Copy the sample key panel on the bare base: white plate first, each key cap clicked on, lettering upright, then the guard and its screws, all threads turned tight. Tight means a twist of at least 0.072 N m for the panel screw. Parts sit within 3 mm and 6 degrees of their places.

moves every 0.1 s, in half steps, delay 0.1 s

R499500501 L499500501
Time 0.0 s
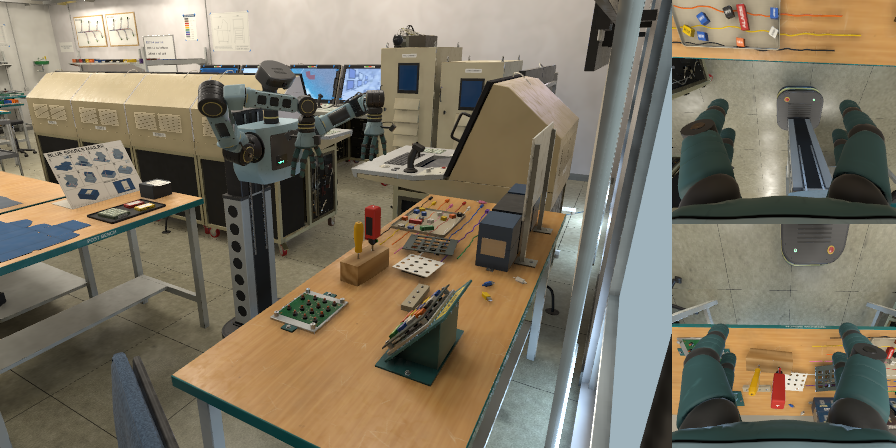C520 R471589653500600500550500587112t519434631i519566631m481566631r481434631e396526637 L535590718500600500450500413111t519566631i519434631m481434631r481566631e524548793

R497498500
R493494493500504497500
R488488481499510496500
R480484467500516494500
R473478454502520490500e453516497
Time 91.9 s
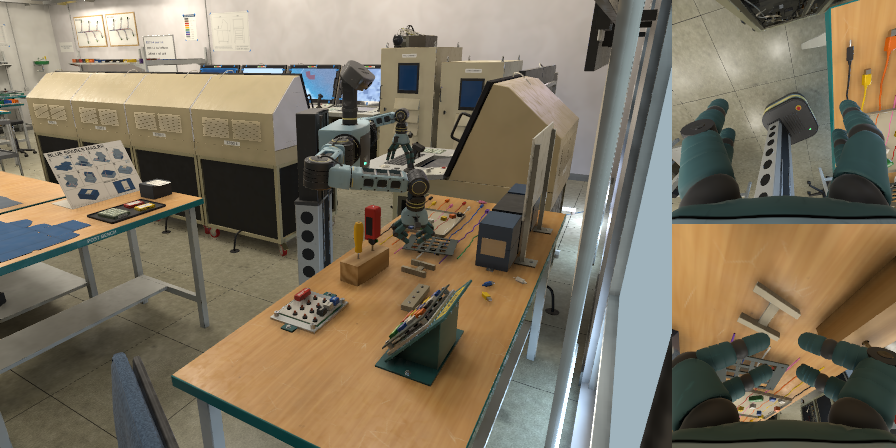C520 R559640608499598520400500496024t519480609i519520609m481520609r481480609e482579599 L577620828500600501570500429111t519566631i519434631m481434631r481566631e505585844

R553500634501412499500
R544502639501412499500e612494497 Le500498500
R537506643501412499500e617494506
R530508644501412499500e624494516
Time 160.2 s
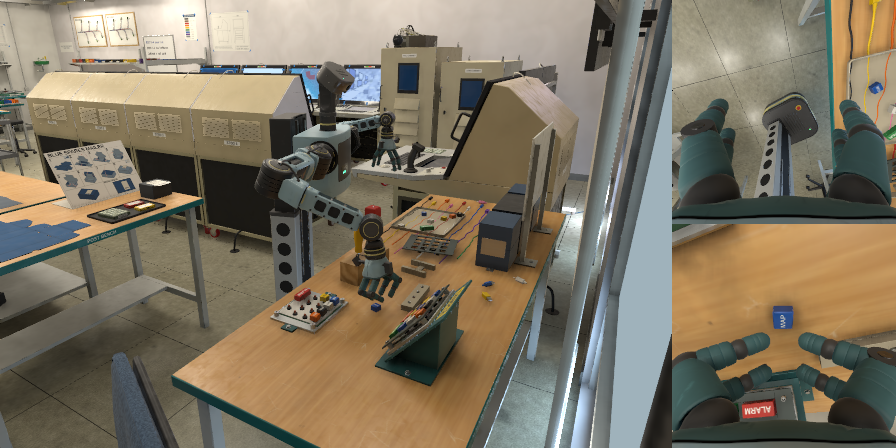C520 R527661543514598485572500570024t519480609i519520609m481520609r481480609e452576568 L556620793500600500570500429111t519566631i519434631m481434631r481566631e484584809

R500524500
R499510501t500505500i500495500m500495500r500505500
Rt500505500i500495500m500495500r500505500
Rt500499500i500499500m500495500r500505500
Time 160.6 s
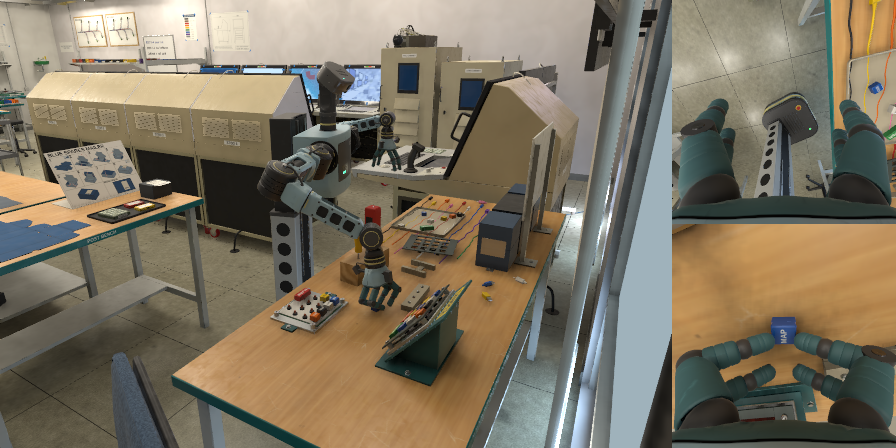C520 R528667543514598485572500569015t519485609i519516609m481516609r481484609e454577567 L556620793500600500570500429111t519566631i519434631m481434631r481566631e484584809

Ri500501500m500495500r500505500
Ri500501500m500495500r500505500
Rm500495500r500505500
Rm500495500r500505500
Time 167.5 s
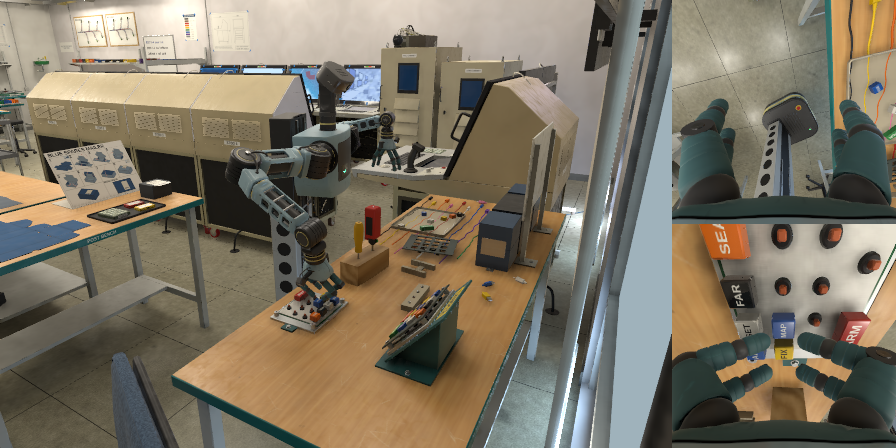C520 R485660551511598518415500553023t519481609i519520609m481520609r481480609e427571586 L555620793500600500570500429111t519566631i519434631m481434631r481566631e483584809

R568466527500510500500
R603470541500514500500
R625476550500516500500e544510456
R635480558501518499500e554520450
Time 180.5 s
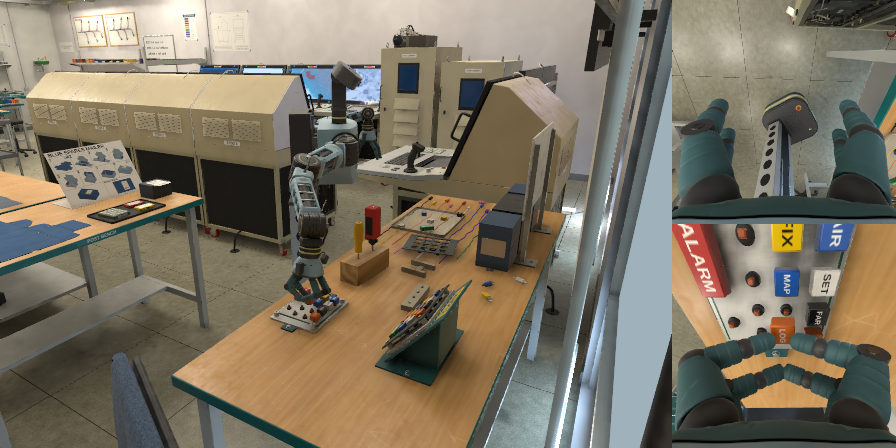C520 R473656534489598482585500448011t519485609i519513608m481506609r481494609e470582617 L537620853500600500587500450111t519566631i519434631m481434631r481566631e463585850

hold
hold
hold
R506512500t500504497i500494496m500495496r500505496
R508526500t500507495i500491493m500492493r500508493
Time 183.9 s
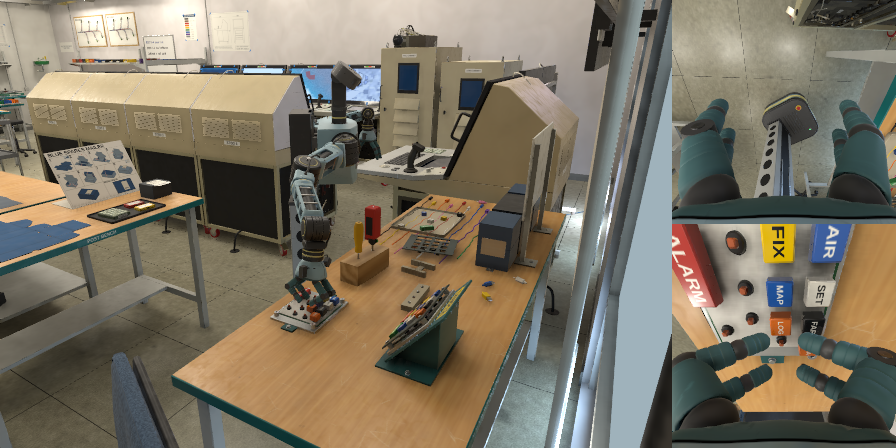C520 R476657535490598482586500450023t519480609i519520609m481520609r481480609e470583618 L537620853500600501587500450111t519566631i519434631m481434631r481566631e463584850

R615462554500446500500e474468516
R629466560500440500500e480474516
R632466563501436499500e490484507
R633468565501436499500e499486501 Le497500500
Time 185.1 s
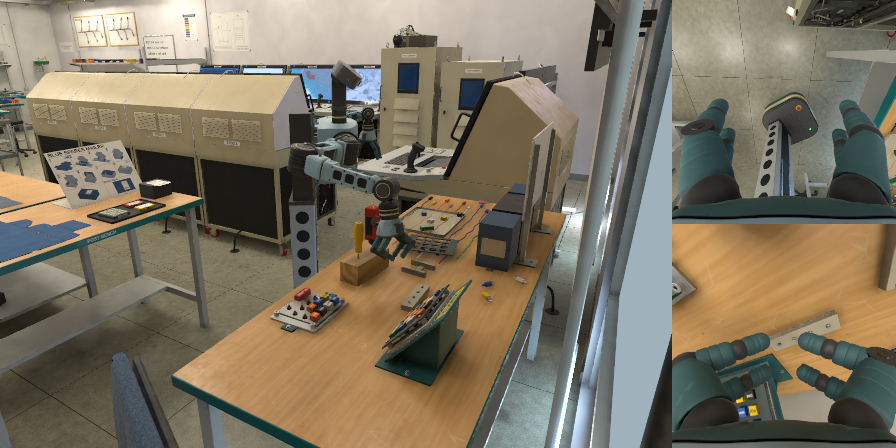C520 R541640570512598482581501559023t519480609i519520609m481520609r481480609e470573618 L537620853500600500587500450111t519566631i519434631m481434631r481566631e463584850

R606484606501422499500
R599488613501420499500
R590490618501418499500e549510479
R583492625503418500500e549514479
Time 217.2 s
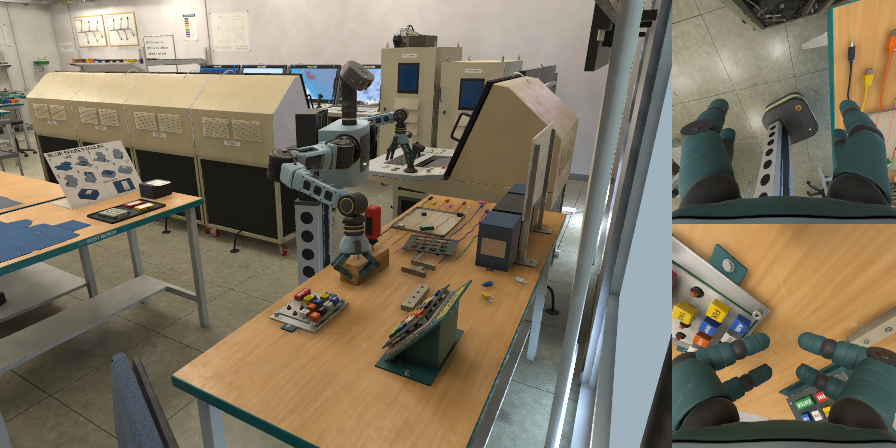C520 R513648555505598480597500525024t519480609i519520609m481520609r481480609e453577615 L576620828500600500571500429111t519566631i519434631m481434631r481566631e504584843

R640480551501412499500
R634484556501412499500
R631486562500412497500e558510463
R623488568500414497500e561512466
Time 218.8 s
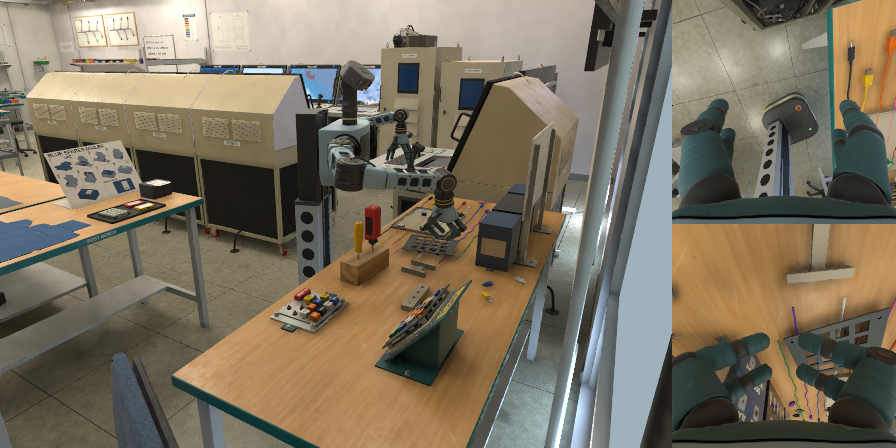C520 R590643621512598516422499562024t519480609i519520609m481520609r481480609e506580597 L576620828500600501571500429111t519566631i519434631m481434631r481566631e504584843

R554514641501414499500
R551516644501416499500e617510544
R550516642500418497500e617508555
R548520643500420497500
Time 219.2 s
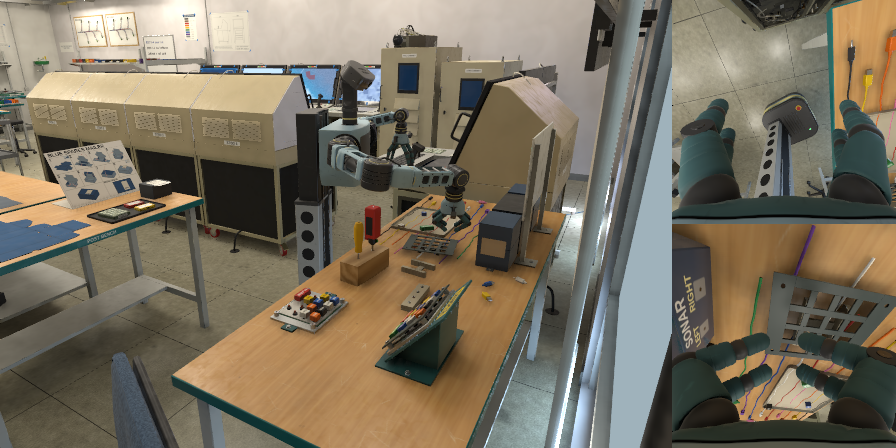C520 R600646647502598521401499513024t519480609i519520609m481520609r481480609e527582603 L576620828500600501571500429111t519566631i519434631m481434631r481566631e504584843

R547522642501420499500
R545526643501422499500
R545528643503422497500
R543528640502424496500
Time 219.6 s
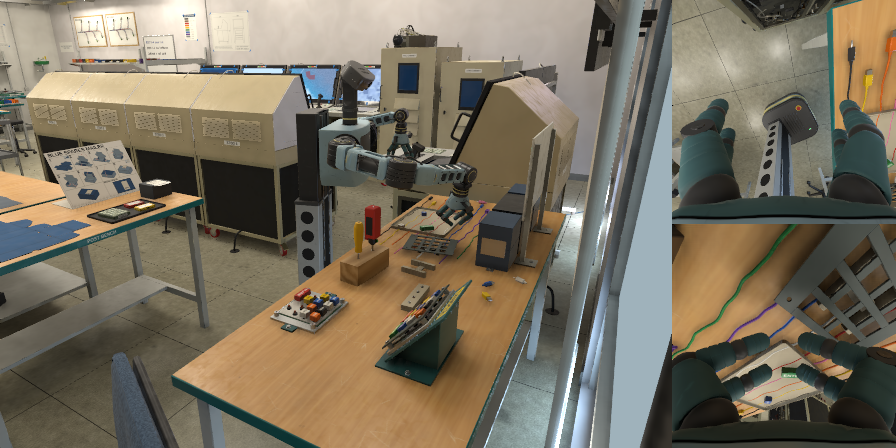C520 R608651673491598519407499462024t519480609i519520609m481520609r481480609e548585617 L576620828500600500571500429111t519566631i519434631m481434631r481566631e504584843

R540528635502428496500
R531524607500442497500
R522518577500458497500
R511508541500478497500
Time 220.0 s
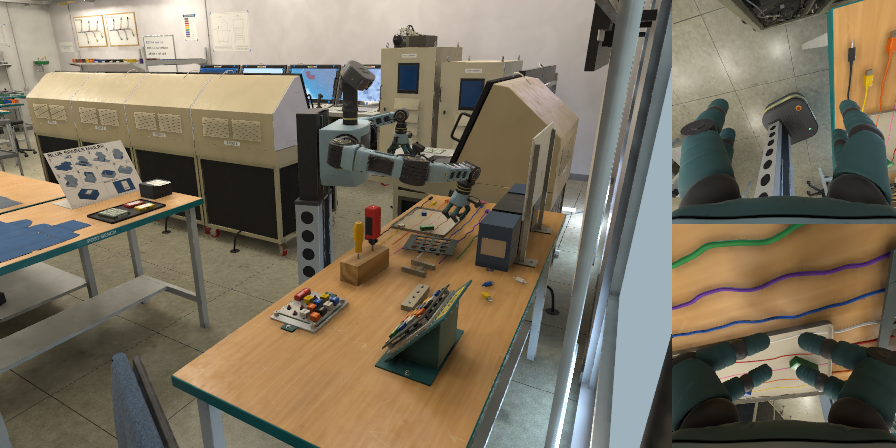C520 R615655696484598515431499427024t519480609i519520609m481520609r481480609e562589640 L577620829500600500571500429111t519566631i519434631m481434631r481566631e504584843

hold
R500500500
R500500497501500499500
hold
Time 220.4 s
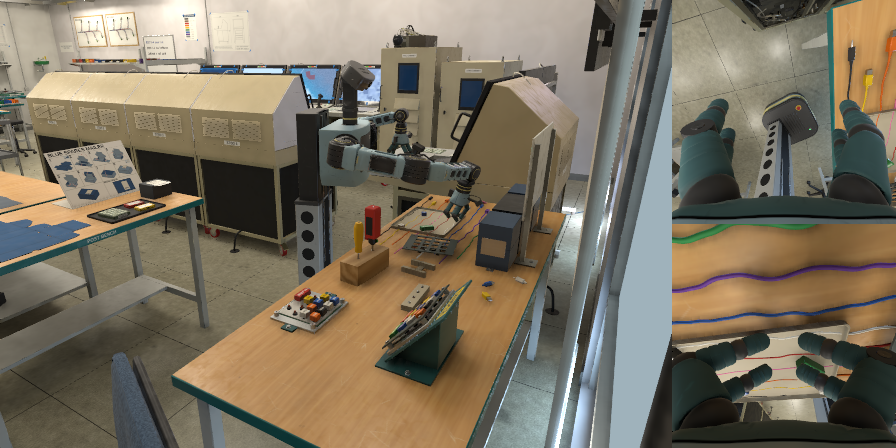C520 R616656699484598514436500423024t519480609i519520609m481520609r481480609e564590647 L576620828500600500571500429111t519566631i519434631m481434631r481566631e504584843

hold
B500501501
B502505510
B506514527
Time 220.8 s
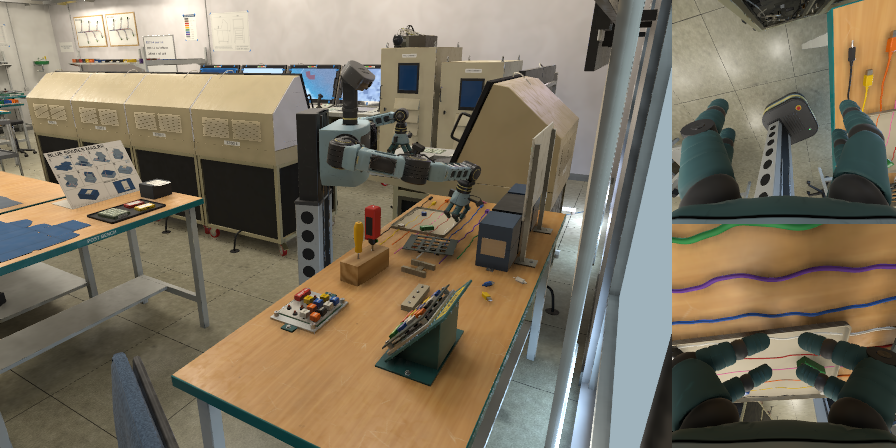C520 R617656701484598514437501422024t519480609i519520609m481520609r481480609e566590648 L576620829500600501571500430111t519566631i519434631m481434631r481566631e503584844

B510523545
B512529556
B512530559
R496498501 B511528555
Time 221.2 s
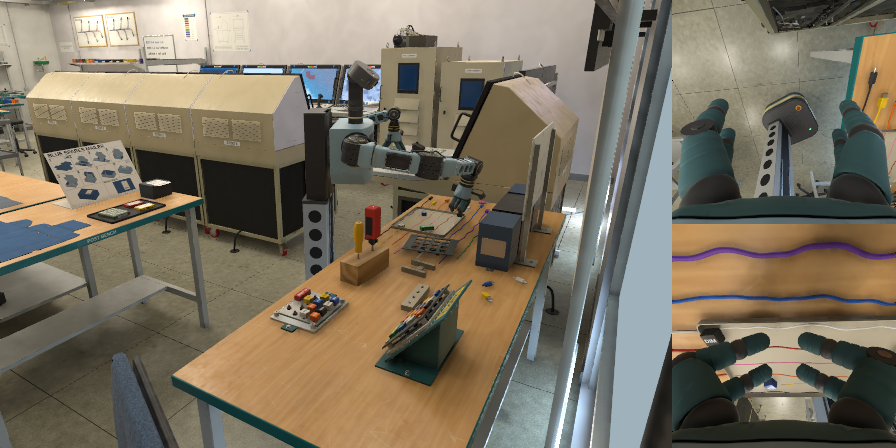C520 R628657730481598511450500413024t519480609i519520609m481520609r481480609e584590670 L567621851500600500581500442111t519566631i519434631m481434631r481566631e492584854

B509522543
B505513526
hold
hold
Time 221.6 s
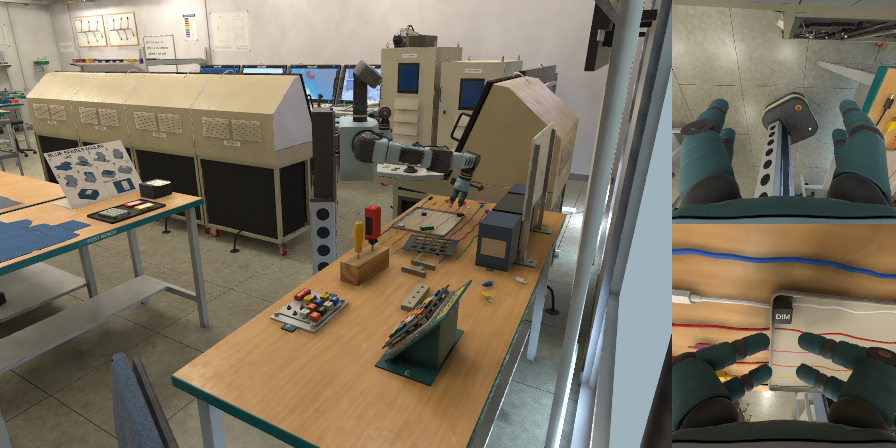C520 R630656748481598509458500409024t519480609i519520609m481520609r481480609e593590682 L559621863500600500586500449111t519566631i519434631m481434631r481566631e485584858

hold
hold
hold
hold
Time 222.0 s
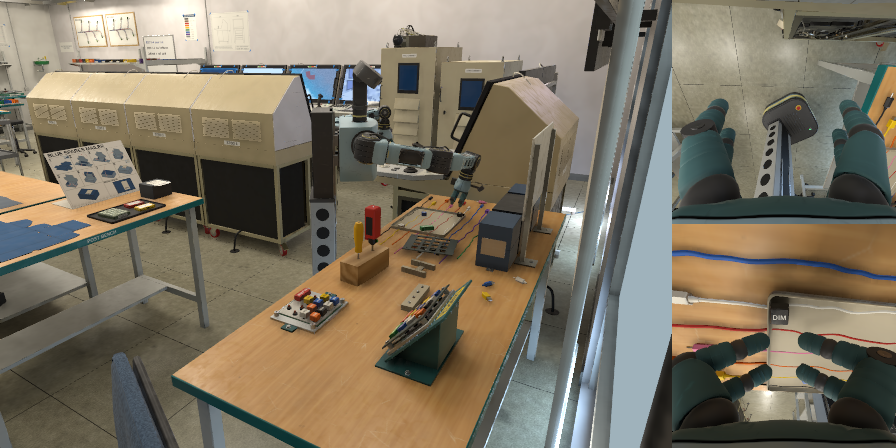C520 R630656746481598510458501409024t519480609i519520609m481520609r481480609e593590682 L559620861500600500586500449111t519566631i519434631m481434631r481566631e485584858

hold
hold
R497514500500502500500
R497528503499504499500
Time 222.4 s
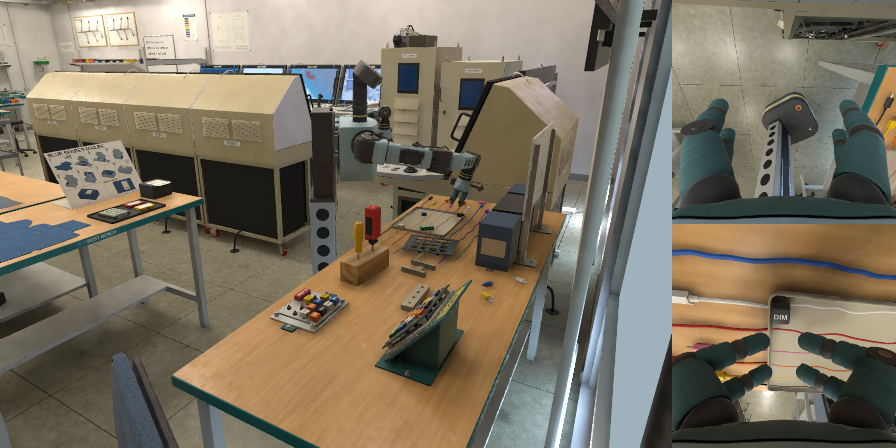C520 R630656746481598510458501409024t519480609i519520609m481520609r481480609e593590682 L559620861500600500586500449111t519566631i519434631m481434631r481566631e485584858

R497538506499506499500
R498536504
R497534500
R497528497t500505500i500495500m500495500r500505500
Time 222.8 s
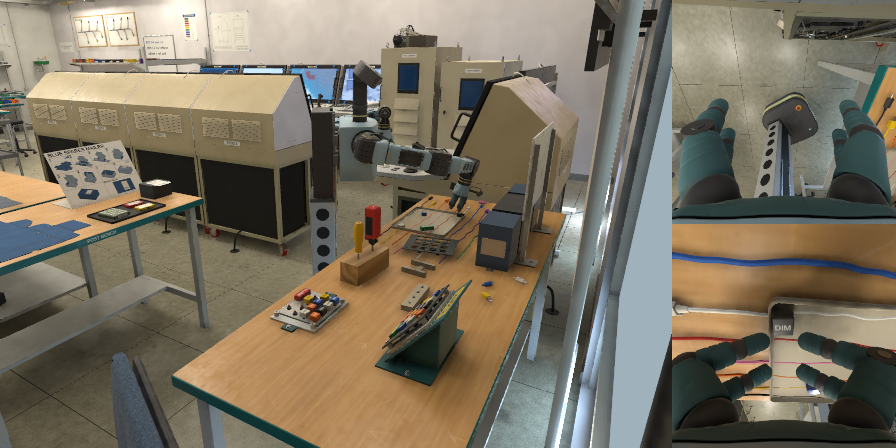C520 R630663748481598509455500411024t519480609i519520609m481520609r481480609e593593684 L559620862500600500586500449111t519566631i519434631m481434631r481566631e485584858

R499516499
Rt500505500i500495500m500495500r500505500
Rt500500499i500495500m500495500r500505500
Rt500499500i500499500m500495500r500505500
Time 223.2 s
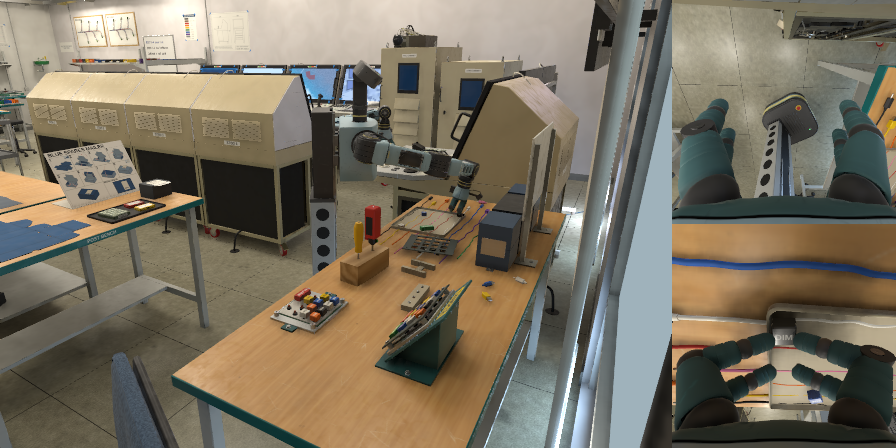C520 R630666748482598509455500411014t519485609i519516609m481515609r481485609e592594685 L559620862500600500586500449111t519566631i519434631m481434631r481566631e485584858

Rm500495500r500505500
Ri500501499m500495500r500505500
Rm500495500r500505500
Rm500495500r500505500
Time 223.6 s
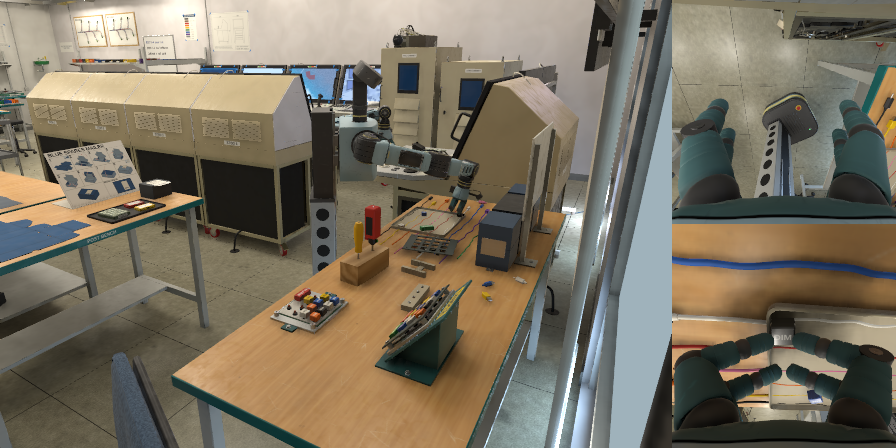C520 R630666748482598509455500411015t519484609i519515609m481509609r481491609e592594685 L559620862500600500586500449111t519566631i519434631m481434631r481566631e485584858

Rt500501500i500498499m500499499r500501499
Rt500503498i500495497m500498497r500502497
R497500497500502500500i500495498m500498497
R497496497m500497498r500503498
R497482497t500502499i500496498m500497498
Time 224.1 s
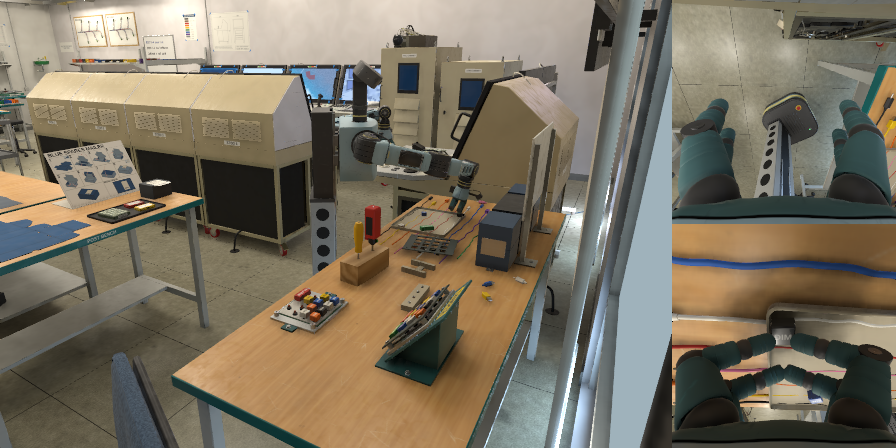C520 R630666748482598509455500411012t519485608i519513608m481507608r481493607e592594685 L559620862500600500586500449111t519566631i519434631m481434631r481566631e485584858

R496464493t500503499m500496498r500504498
R488456470m500497498r500503498
R480456443
R468460407t500504498i500494497m500496497r500504497
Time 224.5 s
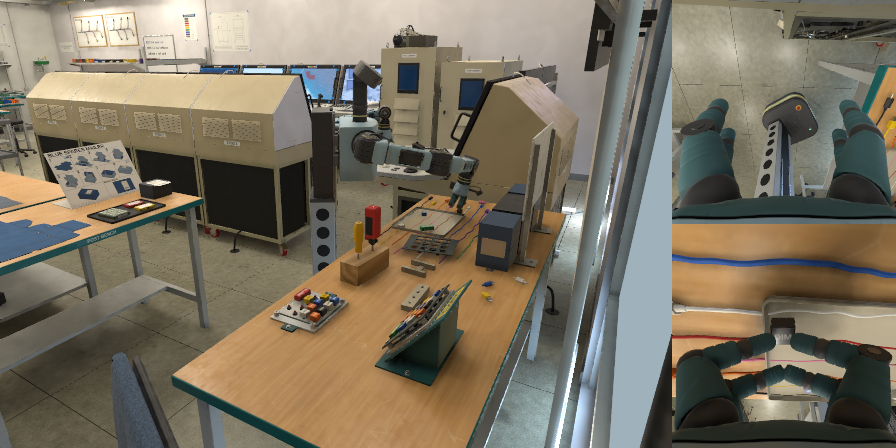C520 R629660745482598509454500411012t519485608i519513608m481506608r481494608e593592681 L559620862500600500586500449111t519566631i519434631m481434631r481566631e485584858

R457462379i500493496m500495496r500505496
R450464364t500505497i500492495m500494496r500506496
R446464359500502503500i500491494m500493495r500507495
R443464359t500506496
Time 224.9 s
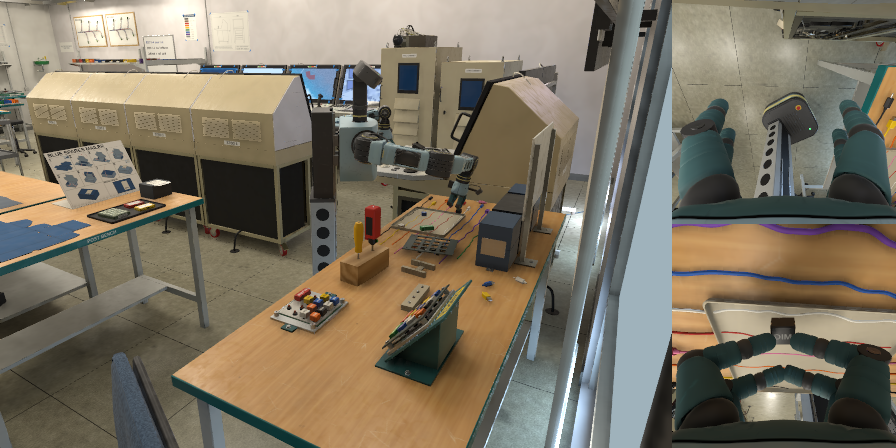C520 R621653720483598510454501411011t519486608i519513608m481506607r481494607e586587653 L559620861500600500586500449111t519566631i519434631m481434631r481566631e485584858

R440464362t500507496i500490494m500492495r500508495
R437466362i500489493m500492494r500508494
R437466362i500489492m500491494
R435468362r500509494
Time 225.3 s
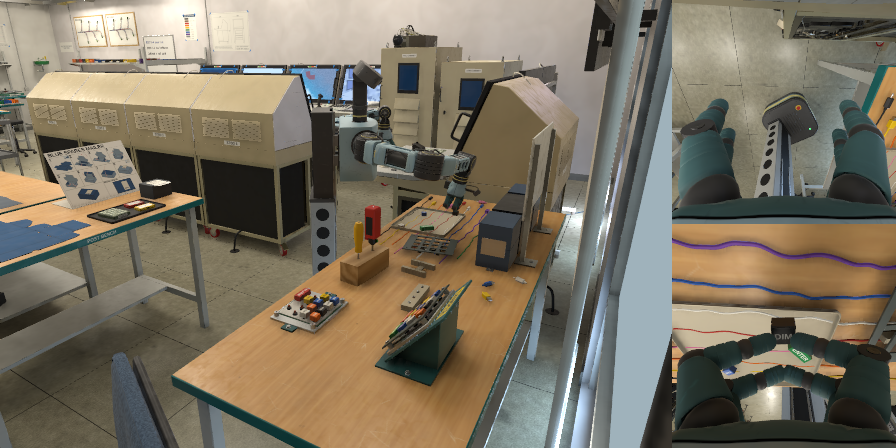C520 R611647699483598510453501412011t519486608i519513609m481505607r481495607e574584637 L559620862500600500586500449111t519566631i519434631m481434631r481566631e485584858

R430468363498502504500
R429470364
R427472366
R426474367
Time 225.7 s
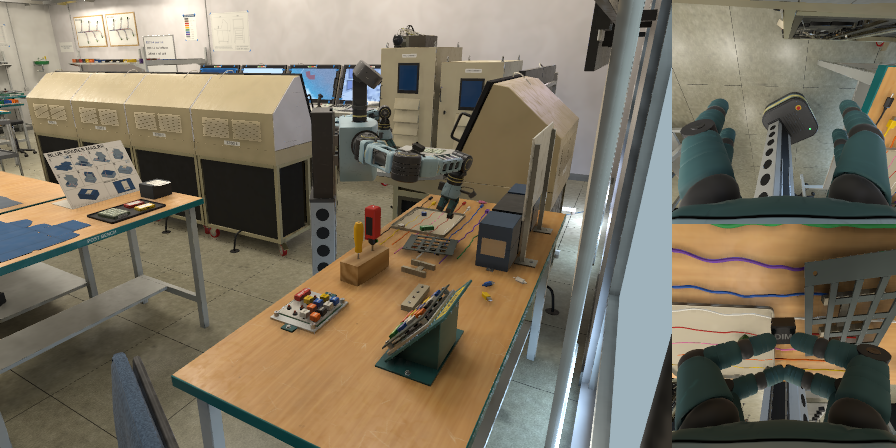C520 R600641674483598511452501412011t519486608i519513609m481505608r481495608e552581622 L559620861500600500586500449111t519566631i519434631m481434631r481566631e485584858

R426476367499500501500
R423478367499502501500
R423482367e377494497
R422484365e387498507
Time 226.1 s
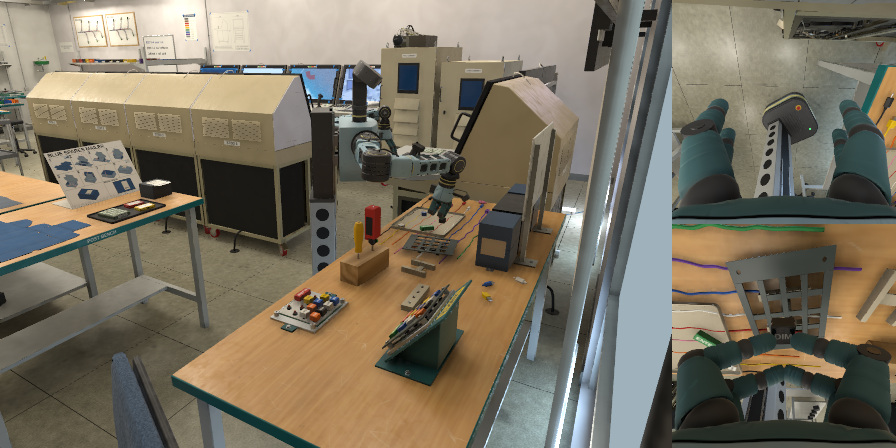C520 R585637647483598511451501413011t519486608i519513609m481505608r481495608e522578616 L559620861500600500586500449111t519566631i519434631m481434631r481566631e485584858

R422488365e398502513
R420490367e409500519
R417496369499502501500e418500524
R414500372e428500523
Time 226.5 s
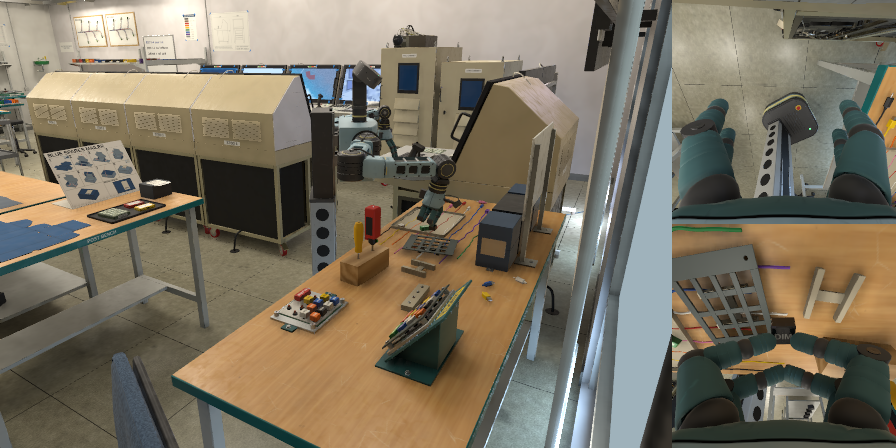C520 R573635626483598511451501413011t519486608i519513609m481505608r481495608e508579618 L559620861500600500586500449111t519566631i519434631m481434631r481566631e485584858

R412502372e440498523
R407506376e448498523
R401512382e457496521
R394516388497502503500e458496522
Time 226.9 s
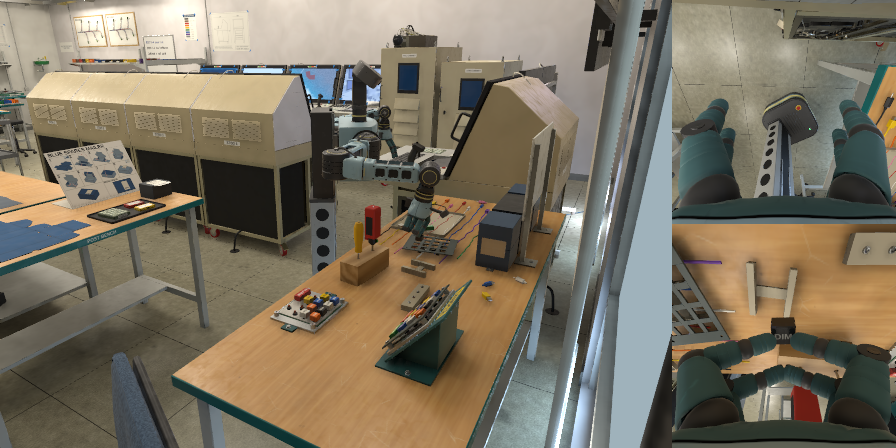C520 R557636603483598511450502413011t519486608i519513609m481505608r481495608e496578623 L559620861500600500586500449111t519566631i519434631m481434631r481566631e485584858

R387520395e462496521
R381524403e465498521
R375526412e467502520
R370528421499502501500
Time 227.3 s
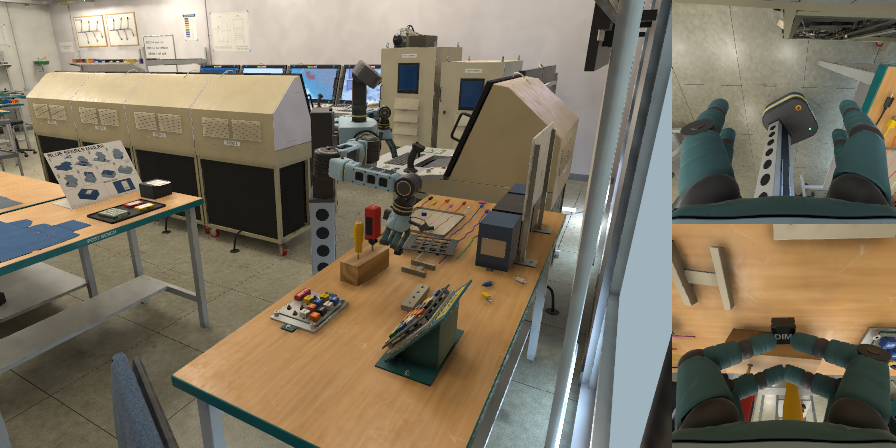C520 R537640585483598512449501414011t519486608i519513609m481505608r481495608e489578627 L559620861500600500586500449111t519566631i519434631m481434631r481566631e485584858

R367530430i500488490
R362534437e477502516
R361534444e482510516
R358534449e485512514
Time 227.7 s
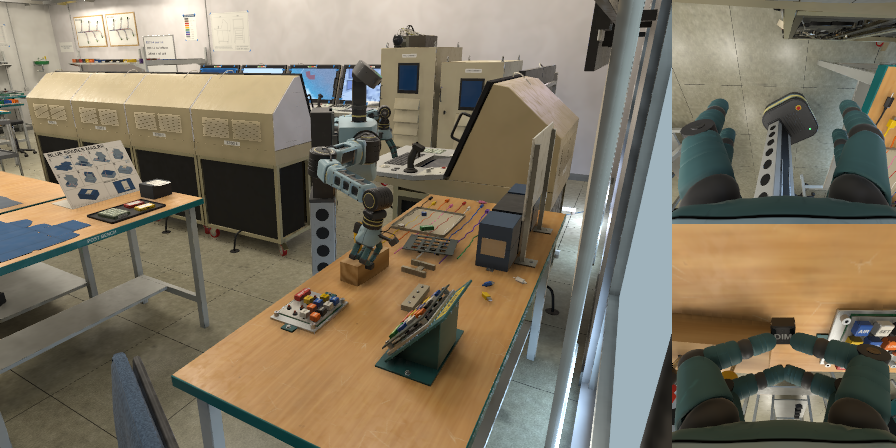C520 R513646572483598512448502414011t519486609i519513609m481505608r481495608e484578630 L559620861500600500586500449111t519566631i519434631m481434631r481566631e485584858

R356536456e491514508
R357536460e500522500
R366534464497502503500
R389526472
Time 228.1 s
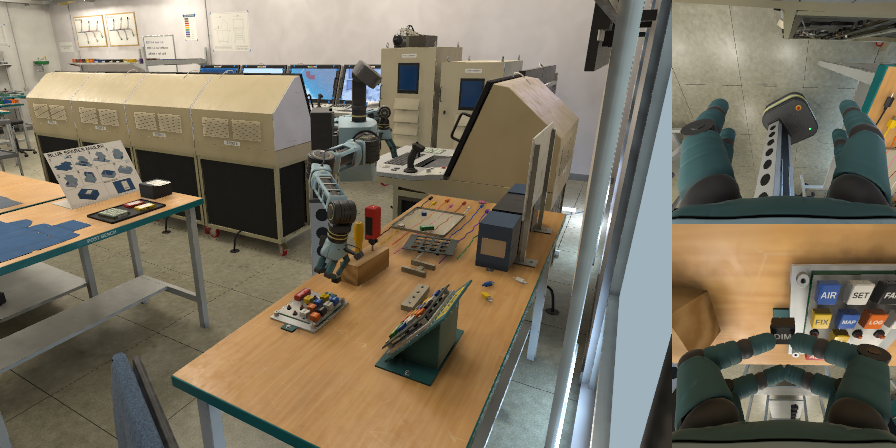C520 R484653563483598512448502415011t519485609i519513608m481505608r481495608e483583630 L559620861500600500586500449111t519566631i519434631m481434631r481566631e485584858

R420518481
R455510490
hold
Rt500506496i500490493m500493494r500507494
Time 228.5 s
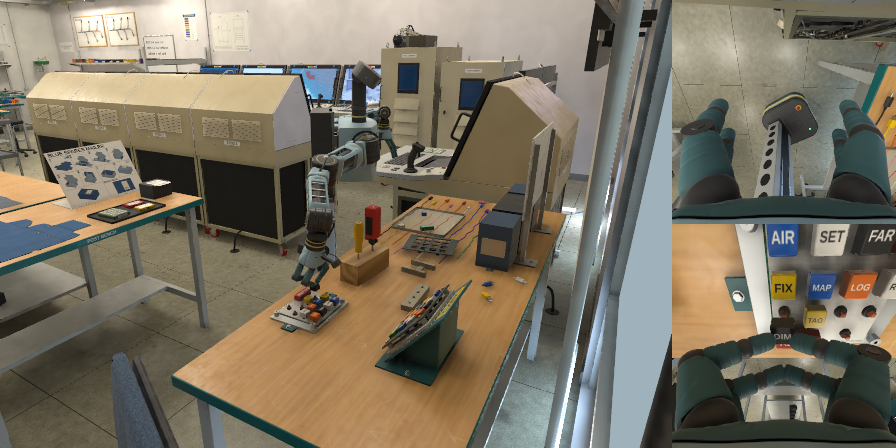C520 R474656561483598512447501415011t519485609i519513608m481505608r481495608e486585629 L559620861500600500586500449111t519566631i519434631m481434631r481566631e485584858

R497498500t500504498i500494496m500496497r500504497
Rt500503498i500495497m500497498r500503498
hold
R503500500t500504498i500494496m500495497r500505497
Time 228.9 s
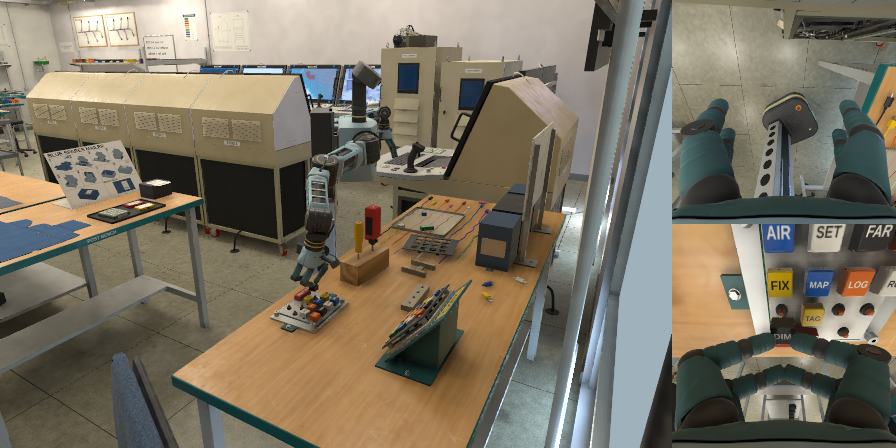C520 R473656560482598511448500415011t519485609i519513608m481506608r481494608e486585629 L559620861500600500586500449111t519566631i519434631m481434631r481566631e485584858

R506512500t500506496i500490493m500492494r500508494
R508526500t500507495m500491493
R506534500r500508493
R503534500
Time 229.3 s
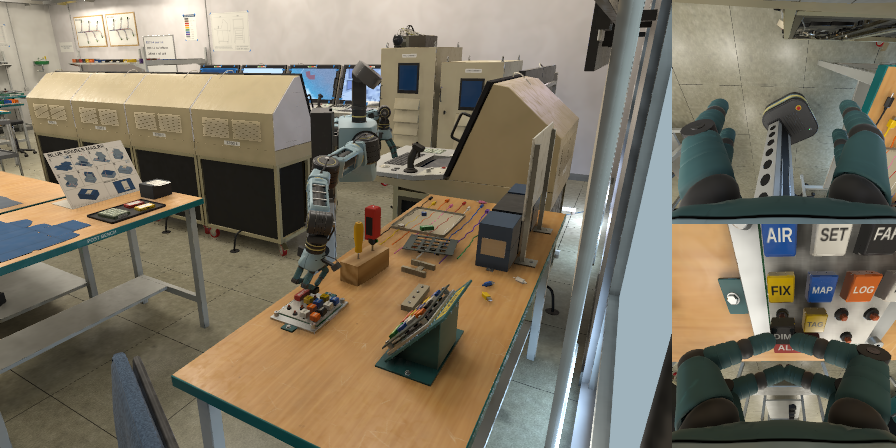C520 R474659560482598511447500415011t519485609i519513608m481505608r481495608e487586629 L559620861500600500586500449111t519566631i519434631m481434631r481566631e485584858

R503532500
R501530501t500508495i500488492m500491493r500509493
R503524500
R501520499t500509495i500486492m500489491r500511491
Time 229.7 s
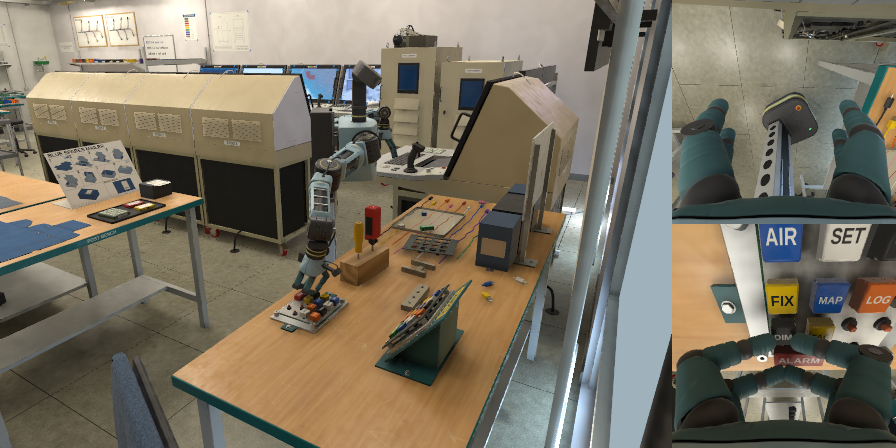C520 R474663561483598510447500415012t519486607i519514607m481505608r481495608e489589628 L559621862500600500586500449111t519566631i519434631m481434631r481566631e485584858

R500506497t500510494i500484490m500487489r500513489
R500492497t500511493i500482488m500485487r500514487
R501490499t500512492i500481486m500484485r500516485
Rt500514489i500480483m500483483r500517483
